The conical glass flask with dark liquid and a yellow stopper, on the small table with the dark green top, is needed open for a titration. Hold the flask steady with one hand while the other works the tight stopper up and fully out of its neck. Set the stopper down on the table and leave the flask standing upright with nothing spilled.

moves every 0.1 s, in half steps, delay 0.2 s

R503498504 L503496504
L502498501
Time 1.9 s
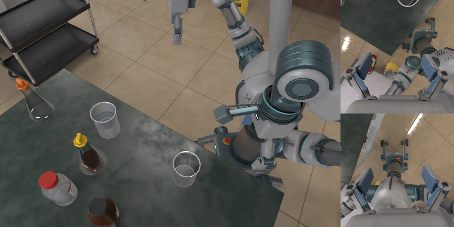C554 R510604405499600500495500600096e544588467 L551606310500600501495499600096e620587290

R501500503
Re496496500 Le496490498
Re496490503 L503498504e499484497
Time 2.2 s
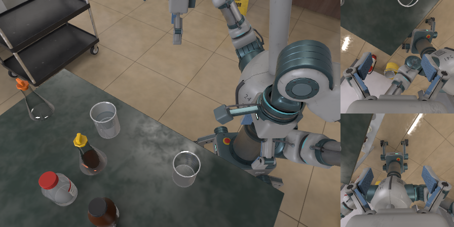C554 R510604405499600500495500600096e544588468 L551606310500600501495499600096e620587290

Re498488504 Le498482495
Re497488505 Le499482493
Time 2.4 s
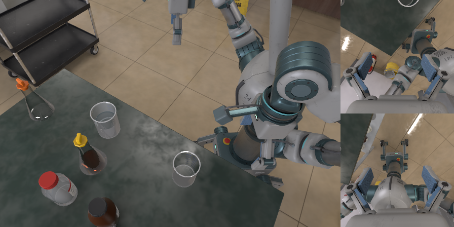C554 R509604405500600500495500600096e544588468 L551606309500600501495499600096e621586290

Re497486505 Le499478493
R502500501e497482505 Le500476491
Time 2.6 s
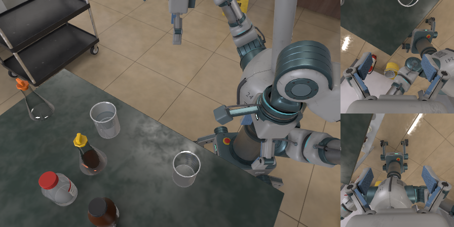C554 R510604405499600500495500600096e544586469 L552606310500600501495499600096e621584289

Re498480508 Le502472492
Re500478509 Le502470492
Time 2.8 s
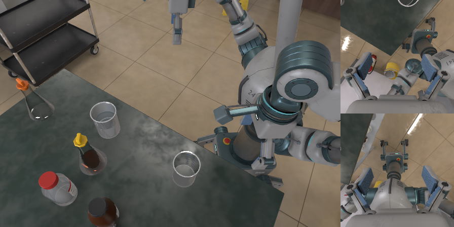C554 R510604405499600500495500600096e544584470 L551606310500600501494499600096e622582289

Re500476509 L502500501e501468489
R501500503e500474509 Le501466489
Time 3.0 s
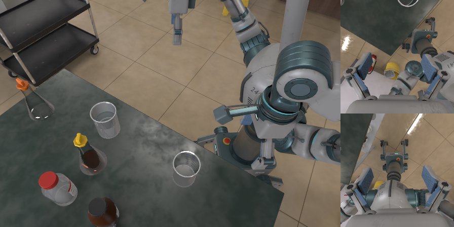C554 R510604405499600500495500600096e544581471 L551606310500600501494499600096e623579288

Re498474508 Le501464489
Re498474508 Le501464489
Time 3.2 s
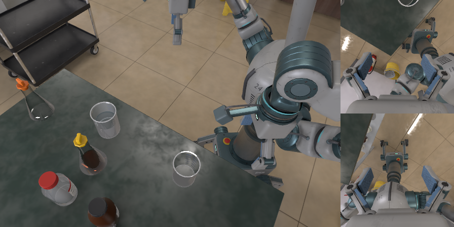C554 R510604405499600500495500600096e545578472 L551606310500600501494499600096e624576287

Re499472506 L503496504e500464491
Re499474506 Le498464490
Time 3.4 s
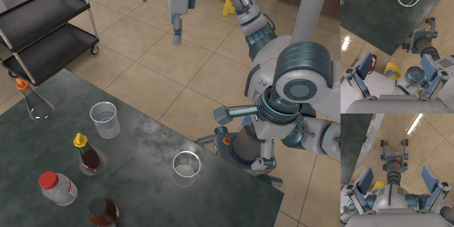C554 R510604405499600500495500600096e545575473 L551606309500600501494499600096e625572286

Re499472506 Le498464490
Re500472504 Le498464490
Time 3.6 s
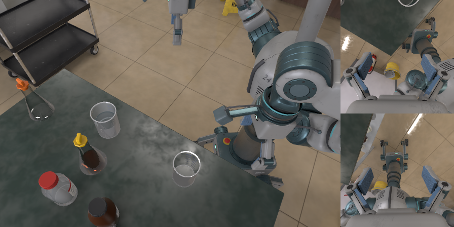C554 R510604405499600500495500600096e545572474 L551606310500600501494499600096e625568285

Re498474504 Le498464490
R503496504e498474504 L504496502e498464490
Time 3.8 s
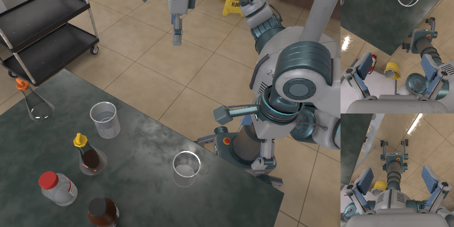C554 R510604405499600500495500600096e546569475 L551606310500600501494499600096e626564284

Re498472504 Le496464491
Re498472504 Le496464491
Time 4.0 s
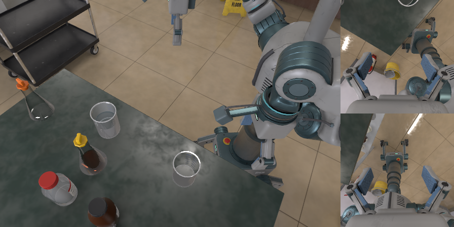C554 R510604405499600500495500600096e546565476 L551606310500600501494499600096e626560283

Re496472503 Le496464491
Re497474501 Le495464493
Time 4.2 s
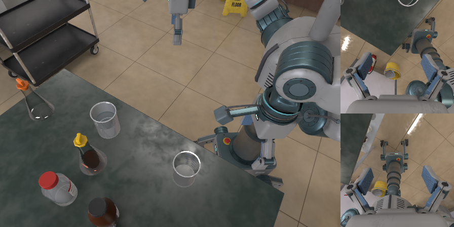C554 R510604405499600500495500600096e546562476 L551606310500600501494499600096e626556282

Re497474501 L503494504e495464493
R504496502e497474501 Le493464492
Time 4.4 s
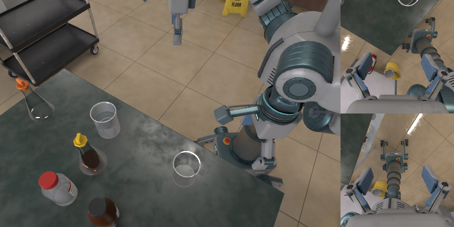C554 R510604405499600500495500600096e546559477 L551606310500600501494499600096e626552281

Re496476500 Le493470492
Re496482498 Le494476494
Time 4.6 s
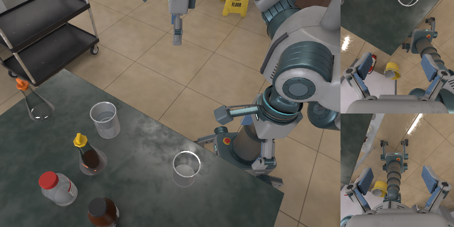C554 R510604405499600500495500600096e546556477 L551606310501600501494499600096e625548280

R501496503e496488498 L502496501e495482497
Re496490498 Le496486498
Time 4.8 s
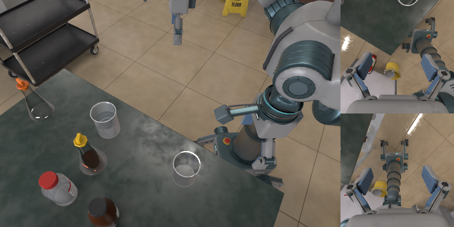C554 R510604405499600500495500600096e546553477 L551606310501600501494499600096e625545279

Re496492498 Le496488498
L504494502
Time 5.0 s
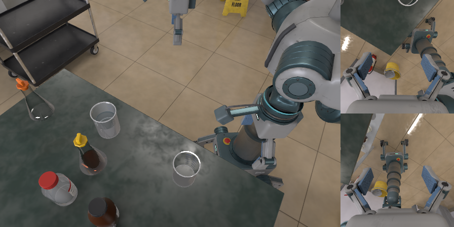C554 R510604405499600500495500600096e545551478 L551606310500600501494499600096e624543279

hold
hold
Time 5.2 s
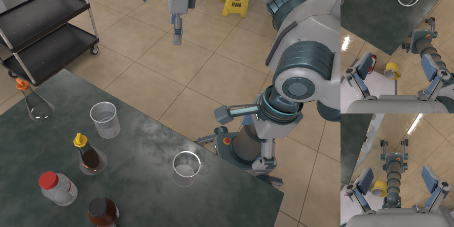C554 R510604405500600500495500600096e545550478 L551606310500600501494499600096e624541279

hold
B500499501
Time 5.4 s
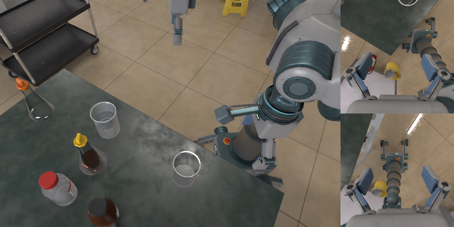C554 R510604405499600500495500600096e545550478 L552606310500600501494499600096e624541279

B502496506
B505491514
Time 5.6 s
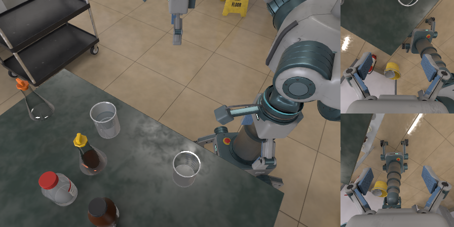C554 R510604405499600500495500600096e545550478 L551606310500600501494499600096e624541279

B509485524
R500498509 B513478534
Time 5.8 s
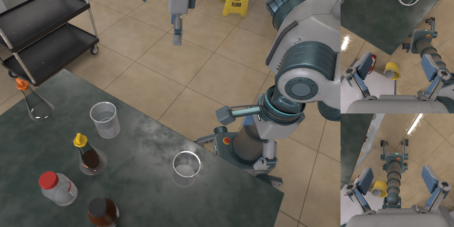C554 R510604404499600500494500600096e545550478 L552606309500600501493499600096e625541280

B517472542
B520468550
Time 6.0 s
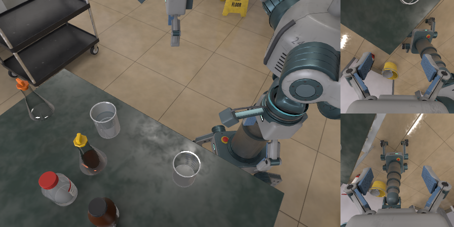C554 R508604403499600500491500600096e540550478 L553606309500600501490499599096e627541283

B523464558
B526460564
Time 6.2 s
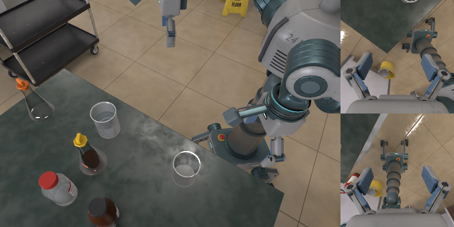C554 R502604402499600500483500598096e531550479 L555606312500600501482499598096e630541289

B529457570
B530455573
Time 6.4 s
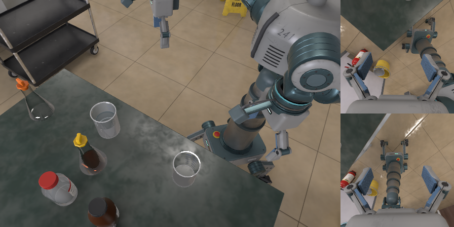C554 R497604399499600499473500596096e519550479 L558606315500600501473499596096e634540298

B531453577
B533451579
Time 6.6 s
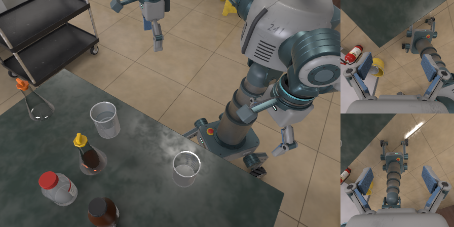C554 R490604395500600499463500593096e505550476 L560606318500600501463499593096e638541309

B534450581
L499496502500500500500 B532451579
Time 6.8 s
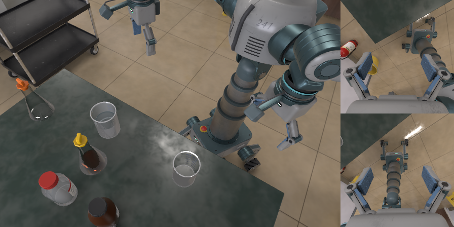C554 R485604389500600499452500588096e489550472 L563606321500600501452499588096e641541321

L499496502 B531452577
B531453576
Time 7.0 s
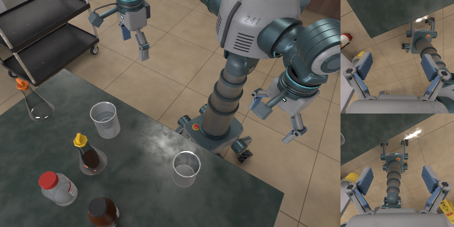C554 R479604383500600499442500581096e473550465 L565606325500600501441499581096e643541335

B530455572
B527459565
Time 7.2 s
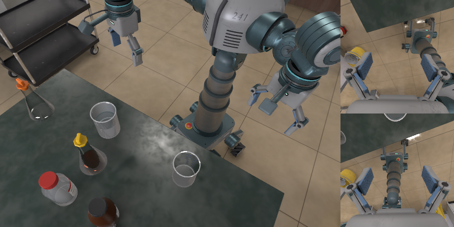C554 R474604376500600499433500574096e459550457 L567606329499600501432499573096e643541348

L502498501 B524463560
B521467554
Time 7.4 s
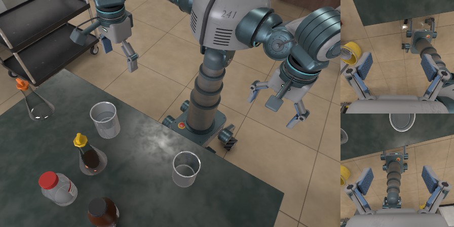C554 R471604371500600499427500568096e447550448 L568606332499600501426499568096e642542360

B518471545
B514476536
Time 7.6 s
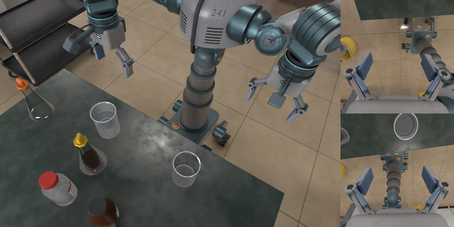C554 R468604364500600499419501559096e437550439 L568606336499600501419499559096e640542370

B510482528
B507489519
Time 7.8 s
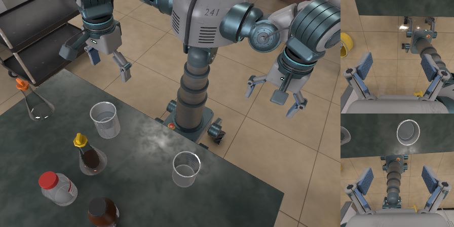C554 R466604360500600499416501554096e430550432 L568606338499600501415499553096e637542378

B504495509
hold
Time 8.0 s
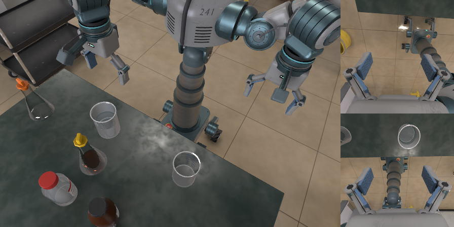C554 R465604358500600499414501550096e426550428 L568606340499600501413499550096e635542383

hold
hold
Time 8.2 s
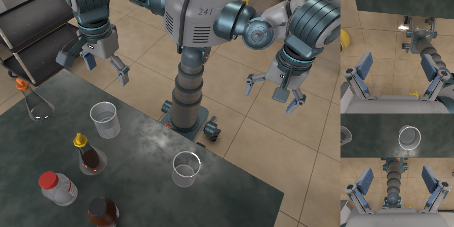C554 R465604357500600499413501550096e425550425 L568606340499600501413499549096e635542384

hold
hold
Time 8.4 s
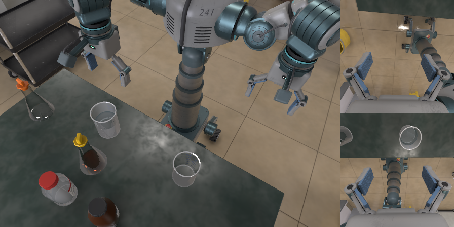C554 R467604356500600499413500550096e425550426 L569606340499600501413499549096e635542384

hold
hold
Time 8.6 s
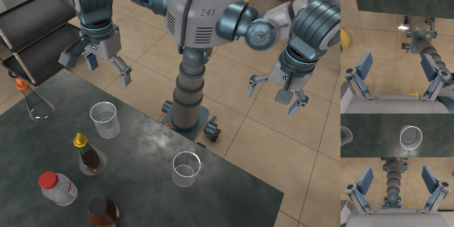C554 R467604356500600499413500550096e425550426 L569606339499600501413499549096e635541384

hold
hold
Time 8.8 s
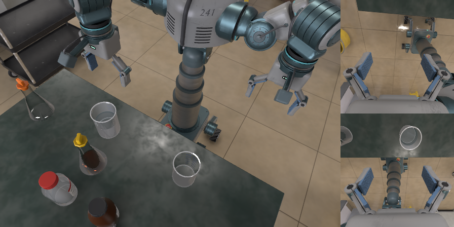C554 R466604356500600499413500550096e425550426 L569606340499600501413499549096e635541384

R497498501500500500496 L507506499498502504500e521526486
R495498497500498500493 L516518495494506508500e545556479
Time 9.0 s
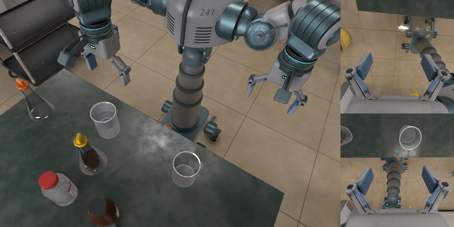C554 R466604357500600499413500550096e424550426 L569606340499600501413499549096e635541384

R493498492500496500500 L524534488491512513500
R491496486500494500495 L526544485486516518497
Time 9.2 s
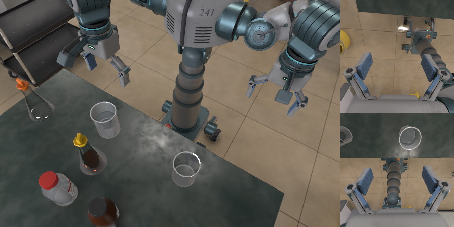C554 R466604356500600499413500550096e425550426 L569606339498600500413498550096e636543383

R485498481500494500500 L516546486483518523500e558584506
R482498479500492500496 L502542488481520524496e546574511
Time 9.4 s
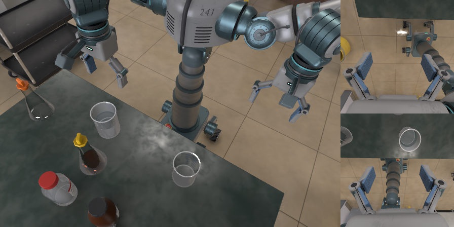C554 R465604355500600499413500548089e425551425 L572610338493600497416496554096e643552382

R477500474500490500500 L482536491481522524500e532558508
R473500470498488499496 L467528494481522524500
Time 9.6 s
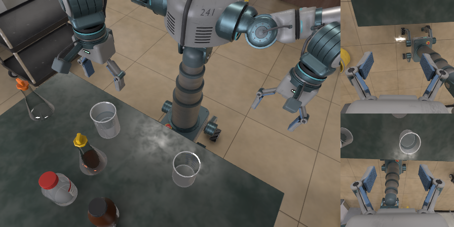C554 R464604352500600500411500546083e425552424 L574617335482598491421491561092e650561383

R469502465497486501500 L453520495482520525500
R470502463499486502496 L440516498481520526500
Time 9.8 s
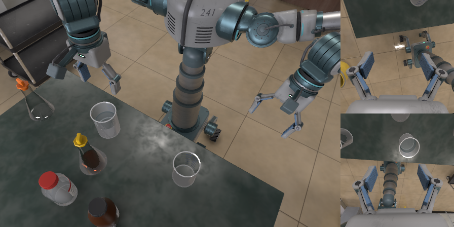C554 R461604349500600500409500542080e425553422 L572622334472595485428489568092e654568384

R472506463500484500500 L430510499481520526500
R471506462500482500496 L419506500481522526497
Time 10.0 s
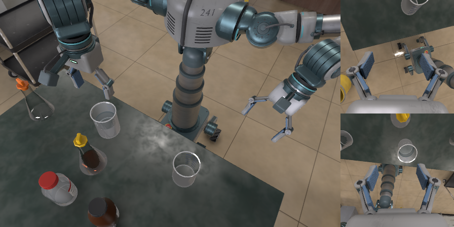C554 R458605344500600499407500537076e426555420 L566624333462591482435488575092e656572384

R471508464499482502500 L406502502481522526500
R474510468499484502496 L400498501481520526500
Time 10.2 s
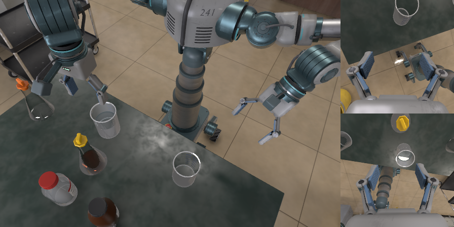C554 R455606340501600500405501531072e427558416 L558626333452585479442487580091e656577381

R477512470500482500500e519516472 L394496503481520526500
R480514474498482499496 L393494502481518526500
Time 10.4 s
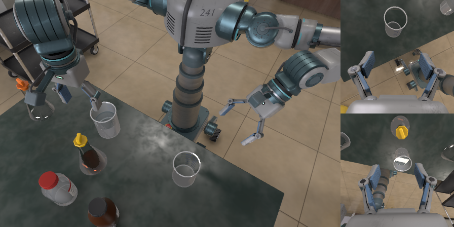C554 R452607335500600500403500524068e428560413 L548627332442579477450488586089e655584373

R483514477497482501500 L394494500484516526500
R483514482499482502497 L391492501485518524497
